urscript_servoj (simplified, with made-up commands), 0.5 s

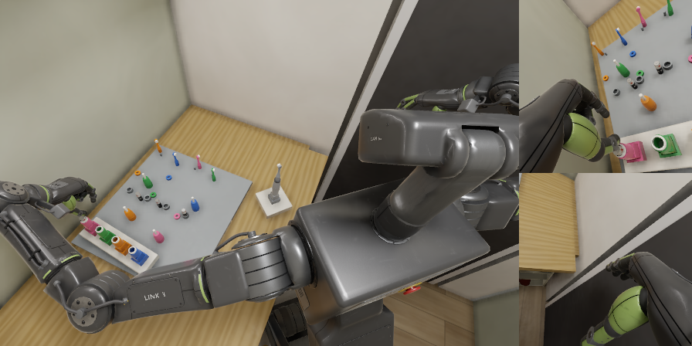R joints 68 105 -27 136 -70 78 -156, 284 -317 351, 1 0 -100, 96 29 0, 96, tips 15 -12 123, 21 106 124, 4 106 125, -13 107 122, -28 104 102. L joints 20 69 11 62 89 -88 -60, 408 613 159, 0 1 -100, -84 54 1, 16, tips 16 -25 124, 15 -69 125, 6 -44 70, -10 -41 62, -22 -40 55. Torso joints 420. Base. Camera -83 285 848, 54 -22 -81, -31 -95 5
right: servoj([1.1819, 1.8304, -0.4742, 2.3801, -1.2134, 1.3694, -2.7309])
right: rq_move(0)
right: set_thumb([0.015, -0.012, 0.123])
right: set_index([0.021, 0.106, 0.124])
right: set_middle([0.004, 0.106, 0.125])
right: set_ring([-0.013, 0.107, 0.122])
right: set_little([-0.028, 0.104, 0.102])
left: servoj([0.3471, 1.2117, 0.1858, 1.0755, 1.5565, -1.5442, -1.0471])
left: rq_move(212)
left: set_thumb([0.016, -0.025, 0.124])
left: set_index([0.015, -0.069, 0.125])
left: set_middle([0.006, -0.044, 0.070])
left: set_ring([-0.010, -0.041, 0.062])
left: set_little([-0.022, -0.040, 0.055])
set_torso([0.420])
set_base([0.000, 0.000, 0.0000])

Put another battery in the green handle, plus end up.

left: servoj([0.4743, 1.0335, -0.0078, 1.1871, 1.4555, -1.4749, -0.9881])
left: rq_move(213)
left: set_thumb([0.015, -0.025, 0.124])
left: set_index([0.016, -0.068, 0.125])
left: set_middle([0.006, -0.044, 0.074])
left: set_ring([-0.010, -0.041, 0.065])
left: set_little([-0.021, -0.039, 0.059])
set_base([0.000, 0.000, -0.0001])
